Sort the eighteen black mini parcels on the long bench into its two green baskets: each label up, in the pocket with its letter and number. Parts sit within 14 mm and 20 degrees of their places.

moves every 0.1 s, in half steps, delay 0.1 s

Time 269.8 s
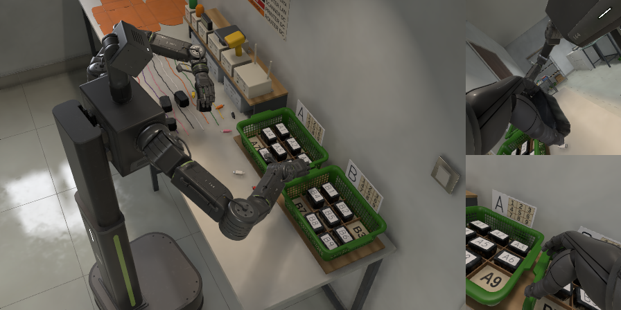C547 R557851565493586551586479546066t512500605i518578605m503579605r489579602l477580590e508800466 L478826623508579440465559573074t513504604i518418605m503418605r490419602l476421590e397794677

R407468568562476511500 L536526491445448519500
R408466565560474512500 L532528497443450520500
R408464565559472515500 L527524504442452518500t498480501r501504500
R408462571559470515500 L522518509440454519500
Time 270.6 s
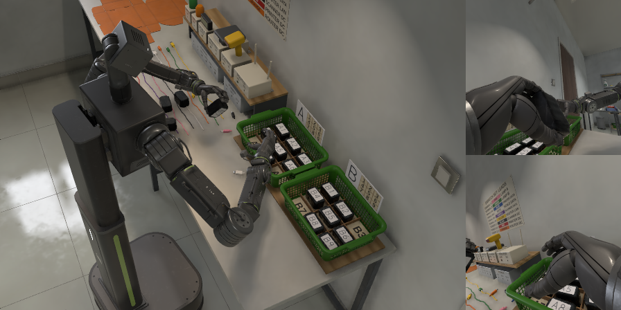C547 R525836592459530586575458551066t512500605i518578605m503579605r489579602l477580590e506820475 L490829623539530413429570492074t512504604i518418605m503418605r490419602l476421590e387815671

R433466566540476513500e508552568 L508488516446466514500
R443470556532480510500e505542563 L506486512454470510500
R458478541525484510500e503532550 L505486509463478507500
R468484530517488507500 L504490507473484505500t501481502
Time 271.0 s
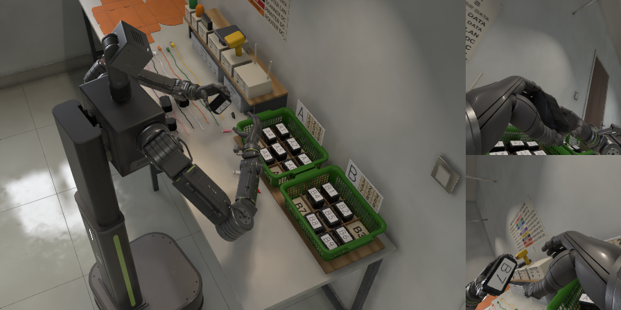C547 R513830604445506583571451551066t512500605i518578605m503579605r489579602l477580590e506828486 L492826625554507416428556458074t512504604i518418605m503418605r490419602l476421590e381823666

R481490516 L502494504484490504500
hold
hold
hold
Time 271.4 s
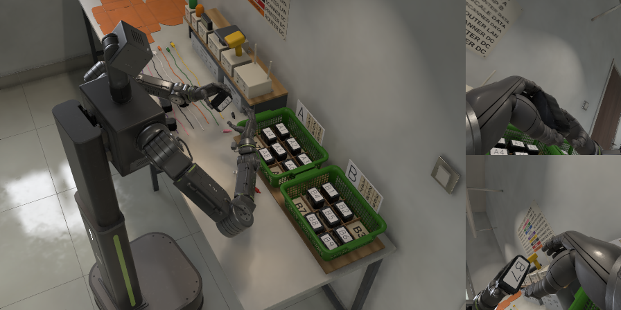C547 R510828607442500581570450551066t512500605i518578605m503579605r489579602l477580590e506830489 L493825627559500419430550449074t512504604i518418605m503418605r490419602l476421590e380826664

hold
R499500498502500499500
R499498498499500503500t500502500m500499500r500498500l500498501 L498498496503500496500
R497498499495500507500t500508500i500497500m500498500 L499500494507500492500
R496498500489500514500t500502500i500499500m500499500 L502500490511500483500
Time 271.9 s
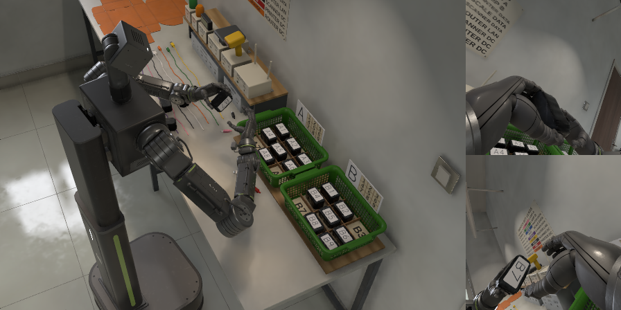C547 R510828607442500581571451551065t513501605i518578605m503579605r489578602l477579590e506830488 L493825626559500419430551449074t512504604i518418605m503418605r490419602l476421590e380826664

R494498501486500521500t500508500i500495500m500497500 L504502487519500475500
R492496502479500529500t500497500i500500499m500499500 L507504483526500467500
R491494505473500536500i500501500 L510504479532500457500
R489494505468500543500i500502500 L512506476536500452500e550518488
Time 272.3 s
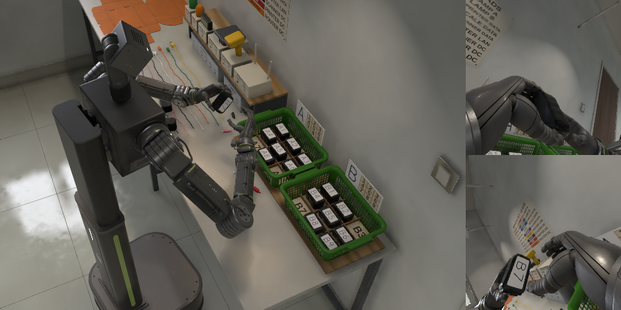C547 R509828607442500581577467555058t513505605i518575605m503576605r489577602l477578591e506829487 L494825624559501419440567456074t512504604i518418605m503418605r490419602l476421590e385829662

R488494506466500549500 L513506473537500450500e554518488
R487494505465498549500 L512506476536500452500
R487494505466498547500 L509506478532500457500
R487494509471500540500 L507502483525500465500
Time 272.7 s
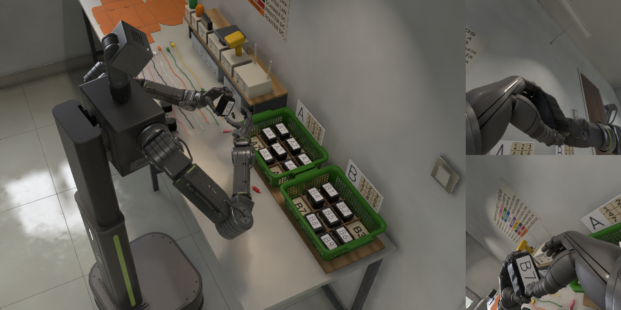C547 R507827608441500581581502559062t512502605i518577605m503576605r489577602l477578591e506828486 L496826620559501420464590474074t512504604i518418605m503418605r490419602l476421590e394832660

R481494516476500532500 L504502487519498475500
R477496525484500522500 L503500492512498485500
R474496529 L500500496507500492500
R479498524t500505500i500494500m500494500r500494500l500495501
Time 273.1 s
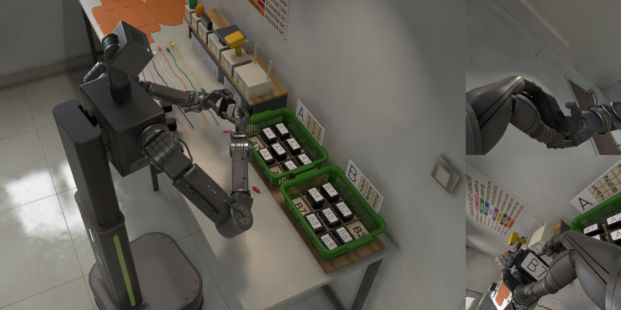C547 R504826612441500581578525557062t512502605i518577605m503576605r489577602l477578591e505832490 L498827618560501420478596484074t513504604i518418605m503418605r490419602l476421590e397834659

R486498516t500510500i500489500m500489500r500489500l500489501
Rt500511500i500488500m500488500r500488500l500489501
Rt500511500i500488500m500488500r500488500l500488500
Rt500506500i500494500m500501500r500498500l500491500 L499498498t500490501i500505501m500503500r500502500
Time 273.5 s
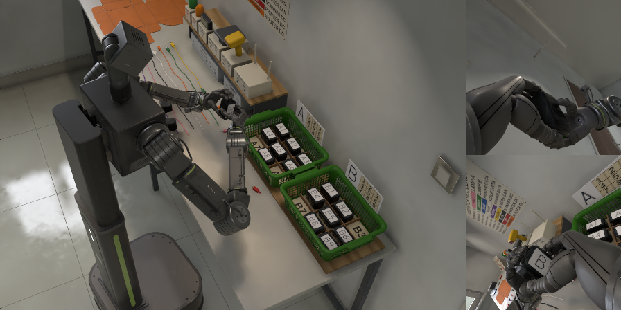C547 R502826615441500581578526557044t513510605i518567605m503567605r489567602l477567592e504834492 L497827618560501420478596485074t513504604i518418605m503418605r490420602l476421590e397833659

R498498496t500506499i500498499m500500499l500498500 L501498497t499500500i500501500m499500500r500499500
R498498496t501514498i500496499m501499499r500499500 Lt498501500i500499500m500499500l500499500
Rt501519497i500493499m501495499 Lt498501500i500498500m500498500r500498500l500498499
Ri500491499l501500500 Lt498501500i500498500m500497500r500497500l500497499
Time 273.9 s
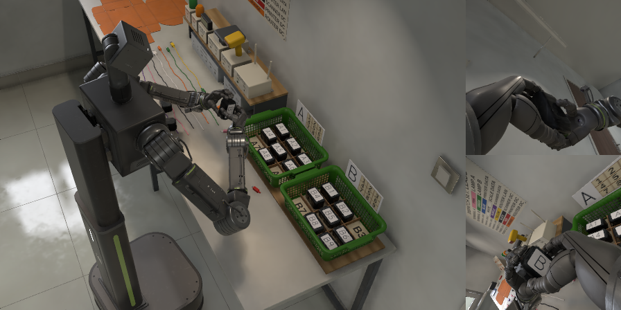C547 R502826614441500581578526557043t513511605i518566605m503567605r489566602l477565592e504834492 L498827618560501420478596485078t514507604i518417605m503417605r490419602l476421590e397834659

Rt500519497i500489499m500493499r501497499 Lt499502500i500498500m500497500r500496500
R503498492 L493500504t499507498i500493498m500492499r500489499l500491495
R511498481 L483500515t499508496i500491496m500492498r500490498l500490494
R526504467495502494500 L466506526503492505500t500506497i500493497l500492495
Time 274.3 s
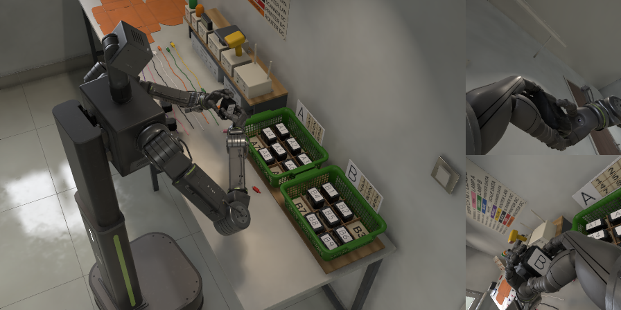C547 R503826614441500581578526557041t513511605i518565605m503566605r490566602l477565592e505833491 L497827618560501420478596485081t513511603i518411604m503411605r490411602l477415587e397833659

R539512453484502486500 L444520531508482516500t500502499i500498499
R555520441468504473500 L421536534515468529500
R568528431457506464500e534410447 L399550536519458537500
R577532422451508457500e528408450 L392560539523454545500t500497501i500503501m501501500r500502501l500501501
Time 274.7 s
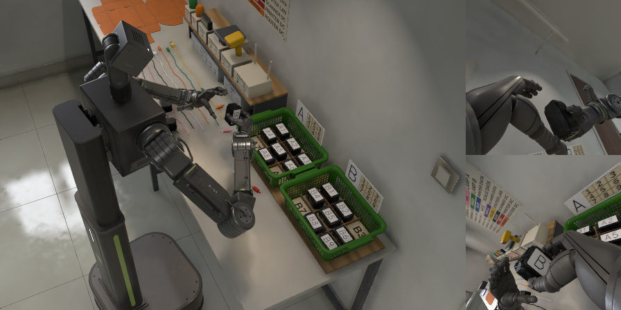C547 R511829605443516581582524553041t513511605i518565606m503566605r490566602l477565592e509821482 L488832624569513429469594487081t512515601i518407602m503407603r490406600l477409584e378829662

R585536416447508453500 L394566538527454549500t500491503i500505502m501503501
R591540411445506454500 L406568539529456553500t500496501i500502500m501500500
R596540406442504453500 L418568537531460556500t500491502i500504501m500501500r500501501
R598540403443502455500 L428568539533468560500t500487503i500506502m500503501
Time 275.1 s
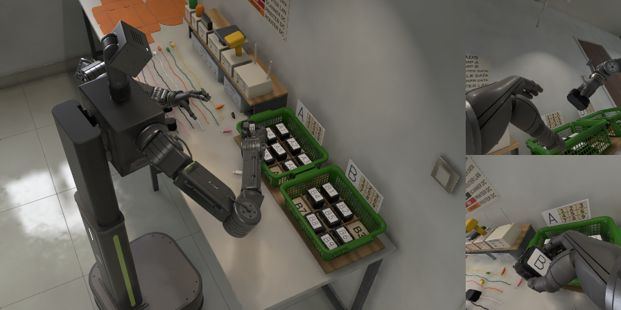C547 R526837591457554572589515542041t513511605i518565606m503566605r490566602l477565592e512807474 L470844632577545455445583489081t513509603i518411603m504408604r490408601l477410584e354817660

R599538400444500457500 L432566539533474564500t500484503i500507503m500504501
R597536399444498461500 L432560544532480567500t500508498i500496499m500500501
R597534399443496464500 L429552545528484569500i500494498
R595532400443494464500 L423544551527488570500
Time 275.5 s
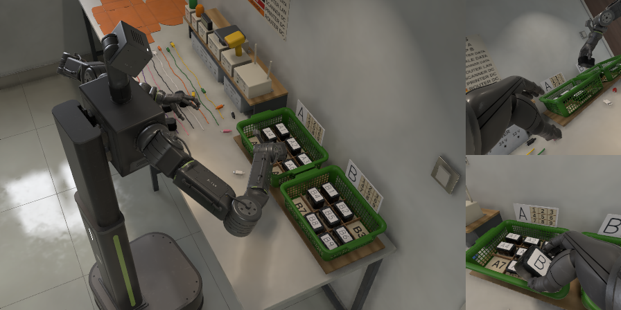C547 R545845572474584548592506539041t513511605i518565606m503566605r490566602l477565592e511800470 L457857640558578478419558492078t513502605i518413605m504410605r490409602l477410585e343811654

R593532401444494466500 L419538553525488570500
R586528409447494471500 L424534553523490567500
R574524422453494474500 L432528548521490559500
R559518439462494479500 L446520539517494547500
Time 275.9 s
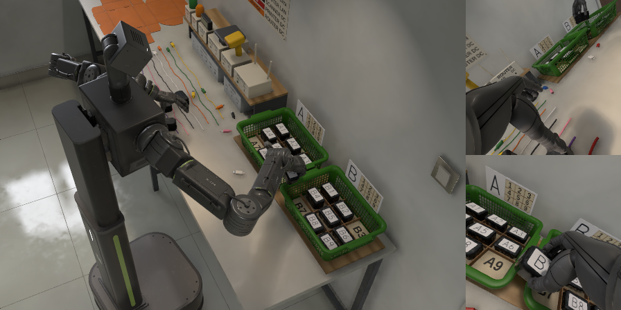C547 R562851554491598518591501542041t513511605i518565606m503566605r490566602l477565592e512798469 L443865649522597493403521493081t513512602i518409603m504409605r490409602l477410585e339806653

R543514453471496483500 L457514531514494536500
R527510470481498489500 L472508519507496523500
R512504485
L494500505
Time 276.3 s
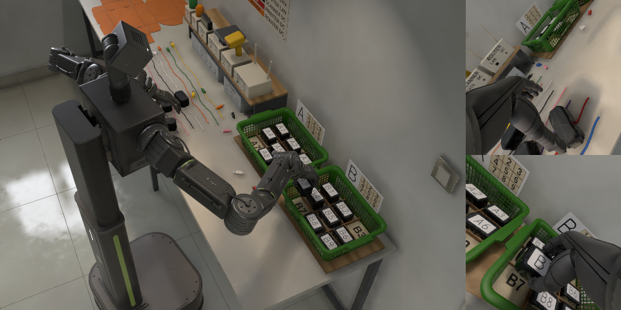C547 R570854546500600501590500544041t513511605i518565606m503566605r490566602l477565592e512798470 L435867654501600500400501491081t513512602i518409603m504409605r490409602l477410585e340803655

hold
L498498501
Rt499519496r500498500
R497508499 L499508498
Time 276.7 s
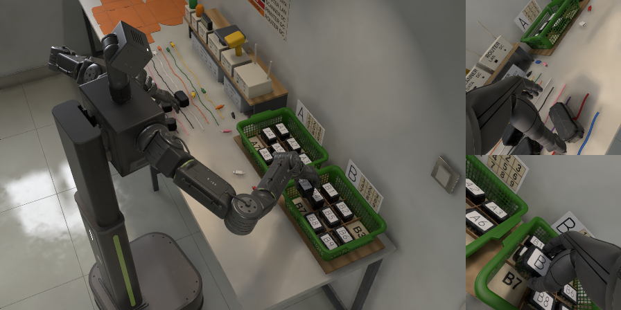C547 R570854546500600501590500544041t513511605i518565606m503566605r490566602l477565592e512798470 L435867655500600500400500491081t513512602i518409603m504409605r490409602l477410585e340803655

R497522499500498500500 L499524498
R498544501501496502500 L497546499501498502500
R499568503501494502500 L497570499501496502500
R499586503501494502500 L497578499
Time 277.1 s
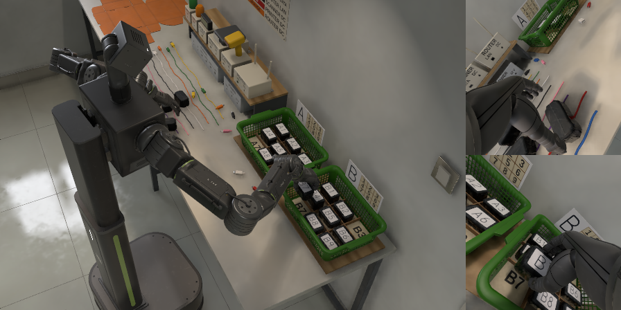C547 R570861546499600501589500545041t513511604i518565606m503566605r490566602l477565592e512801471 L435874655500600500401500490081t513512602i518409603m504409605r490409602l477410585e341807655

R498594501e504532521 L498570496
R497586499500498500500 L498548496t500495502i500504502m500506501r500506501l500505503
R497566499500498500500 L498528496t500490502i500510502m500511500r500512501l500510505
R497546499t500510499i500495499m500497499r500499500 L497512499t500489502i500511502m500512500r500512500
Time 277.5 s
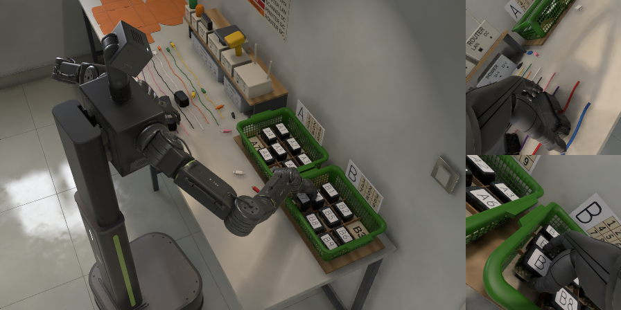C547 R570876546498600501588501547041t513511604i518565606m503566605r490566602l477565592e513806474 L435885654500600500401500489081t513509604i518413605m504414605r490414602l477415587e342814651

R499524498t501500500i500499500m500499500r500499500 Lt500492501i500501500m500512500r500511500
Rt500499500i500501500m500502500r500501500l500501500 Lt500495501i500501500m500501500r500503500l500502501
Rt500499500i500502500m500502501r500502500l500502500 Lt500487502i500504501m500501500r500501500
R499510498t499499500i500503500m500503501r500503500l500503500 L504492500t500479503i499510502m500503501r500501500l500501501
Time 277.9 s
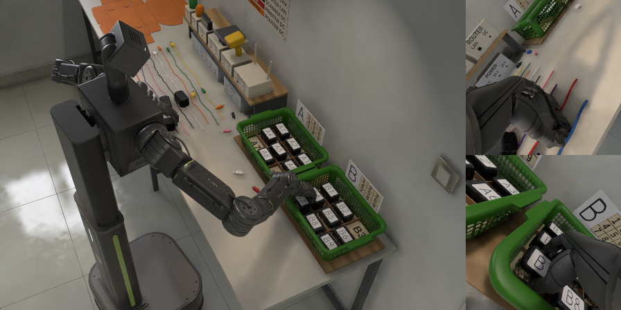C547 R570877546501600502588498548045t513509604i518567606m503566604r490567602l477566592e512807475 L434885654500600500401500489076t513506604i518417605m504418605r490420602l477420590e342815651

R499494498t500498500i500503500m500504501r500504500l500504500 L504476500t499478502m500505501
R500470500t500497500i500503500m500505501l500504500 L506450499499500498500t499479501i500511501m500507500r500503500l500502501
R500438500t500498500m500505501 L507424496498500496500m500508500e489450519
R488414511506498504500i500502500m500502500r500501500l500503500 L520402490493498486500e490450516
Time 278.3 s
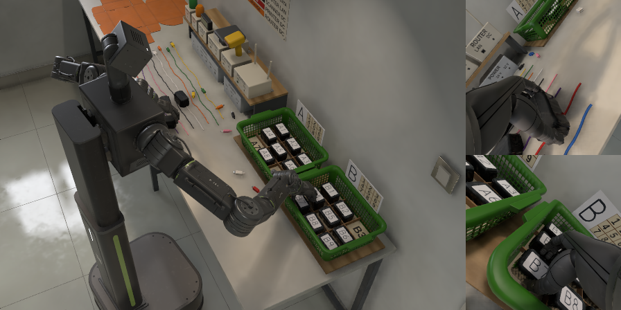C547 R570873547499600501588500548051t513506604i518570605m503571605r490570602l477570592e512805474 L435878654501600500401500489073t513504604i518418605m503418605r489419602l477422591e341810654

R465404529520496503500t500501500i500501500 L539386480485498471500r501504501e492462511
R442416554539494505500m500499500 L561376471476498458500
R423438578555490506500 L575374466472498449500
R410456593564488508500t500495500i500506500m500506500r500507500l500506499 L582376463469496444500
